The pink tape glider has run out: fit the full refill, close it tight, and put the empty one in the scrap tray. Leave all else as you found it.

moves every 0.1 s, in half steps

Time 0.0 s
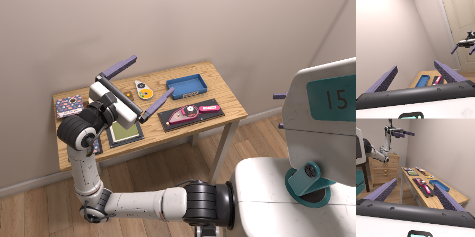C552 R596669397402517510509497600128e676709337 L486615382556509583577533445128e447682312

hold
B500500503
B501500511
B502500521
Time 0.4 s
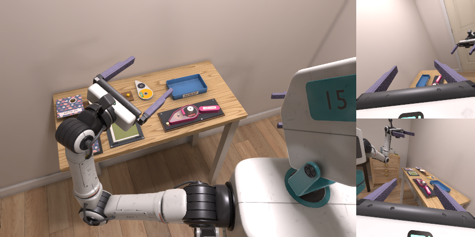C552 R595669397402516508508497600128e675709339 L485614380554509583577533446128e446682311

R498500500 B503500532
L498500498 B504500542
B506500551
B506500558
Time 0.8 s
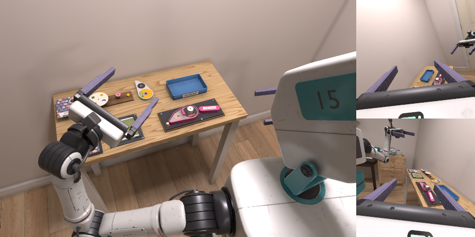C552 R579669401402517494493497600128e668709352 L472615368542509590584533458128e445682296

B507501565
L500500498 B507501570
R498500500 B507501575
B507500577
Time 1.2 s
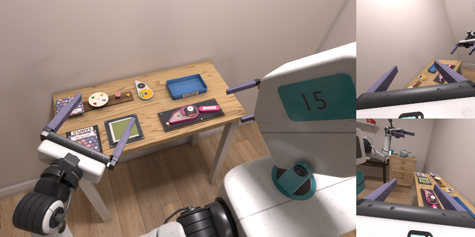C552 R554669401405517472471497596128e652709373 L457615346521509597592533477128e446682271

B508500578
R500500500 L500500500 B508500577
B508501575
B507501572
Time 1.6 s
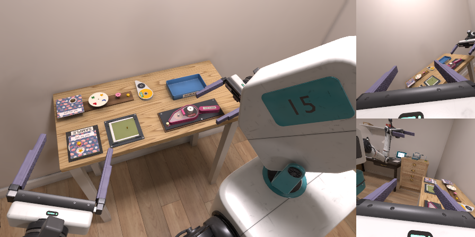C552 R528669396414517451450497586128e630709392 L447615320498509600594533499128e454682244

R500500500500500500500 B507501567
B506500561
L500500502 B505500554
B504500545
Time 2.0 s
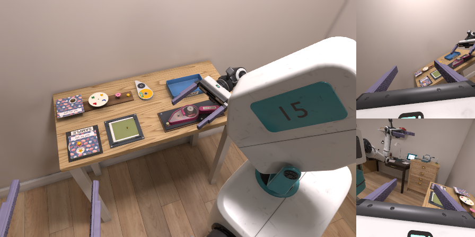C552 R510669388425517436435497576128e609709402 L444615298480509597593533516128e465682224

R502500502 L500500502 B504500535
B503500525
B501500515
L500500502
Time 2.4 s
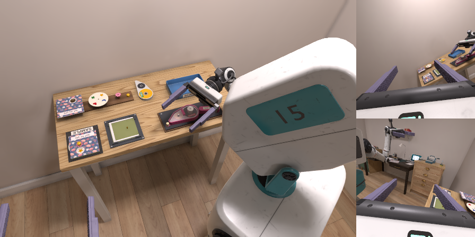C552 R503669384429517431430497571128e600709406 L443615291473509596592533522128e470682216

hold
hold
hold
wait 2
R498502498499500496500
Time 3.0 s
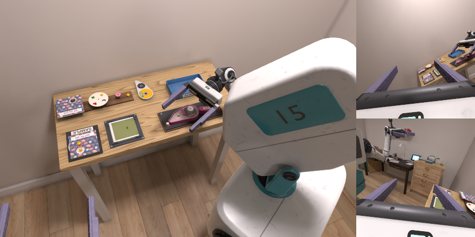C552 R504669384429517431430497571128e600709406 L443615291473509596592533522128e470682216

R495506493498498490500
R492510485499496482500
R489518480500494474500
R486524478498494464500
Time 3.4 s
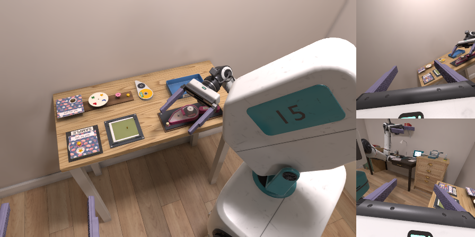C552 R502671381434525429428506569128e597705409 L443615291473509596592533522128e470682216

R487532480499498456500e477456536
R490538485502502449500e480446542
R493546495507508442500e478438542
R497552507510514438500e476430540
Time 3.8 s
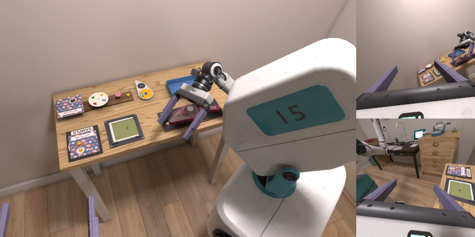C552 R499680378447549431437532571128e592694417 L443615291473509596592533522128e470682216

R503554522512524433500e480426538
R510552541516534433500e483422535
R518548560520542436500e489418532
R524542573523548440500e496414529
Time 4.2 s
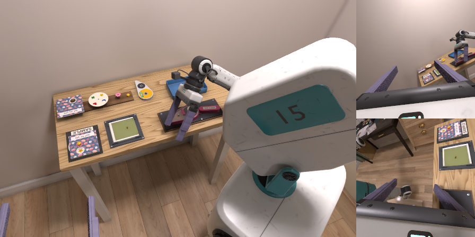C552 R501691387466579449476545586128e588677425 L443615291473509596592533522128e470682216

R529534584524556444500e499418522
R535524594524560450500e505422517
R542514597526560457500e508428513
R543504594525558464500e509436509
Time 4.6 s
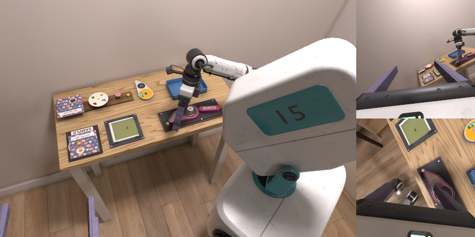C552 R509697407484596477532527591128e589660429 L443615291473509596592533522128e470682216

R544496586524554470500e511442506
R540492575521548477500e511450502
R536488561518540483500e508460501
R528490546514530488500e510472500
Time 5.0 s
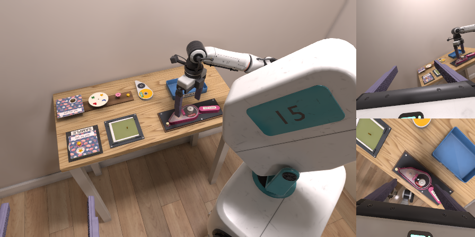C552 R518695423497600496566505575128e592649430 L443615291473509596592533522128e470682216

R519494529509520493500e508486501
R508496513e500490500
hold
R500500500500500500500
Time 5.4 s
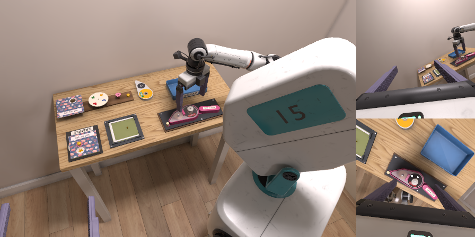C552 R520694428500600500573500569128e593647430 L443615291473509596592533522128e470682216

R500500498
hold
R498504498500500500460
R500510498500500500460
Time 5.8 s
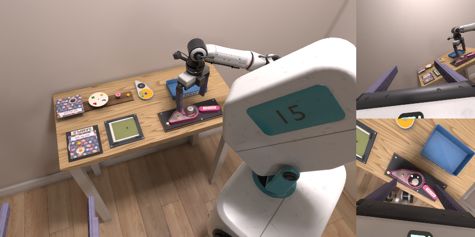C552 R520695427500600500573500568128e593647430 L443615291473509596592533522128e470682216

R500516498500500500460
R500518498
R500516498
R502516498502500500460
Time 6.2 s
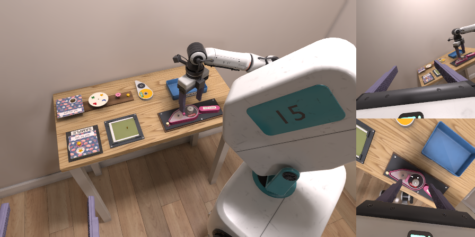C552 R520698427500600500573500568081e593648430 L443615291473509596592533522128e470682216

R502518498500500500460
R500518498500500500460
R500520500
R500528500
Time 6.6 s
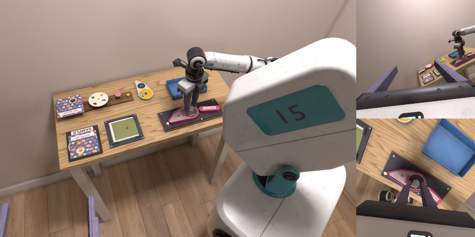C552 R520703426500600500573500568033e594650430 L443615291473509596592533522128e470682216

R500528500
hold
R500510500500500500467
hold
